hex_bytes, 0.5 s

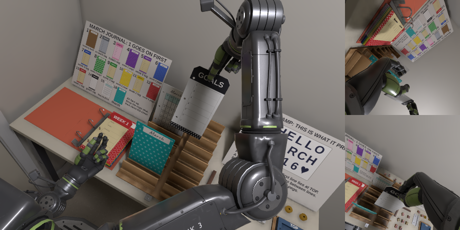R 182 381 459, -20 97 -11, 43 19 88, 0, tips 15 41 123, 23 51 126, 6 52 125, -10 41 57, -22 41 51. L -116 640 381, 39 -74 55, -34 -67 -66, 31, tips 15 -24 124, 24 -70 126, 6 -70 125, -10 -40 66, -21 -39 59. Base. Camera 824, 15 77 62, 98 -19 0

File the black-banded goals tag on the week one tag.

D6762B8779CE8A97FDFFF8008008008008008008008008008008008008008008007D487F8CB5BE763929AB5800800800800800800800800800800800800800800800800800800
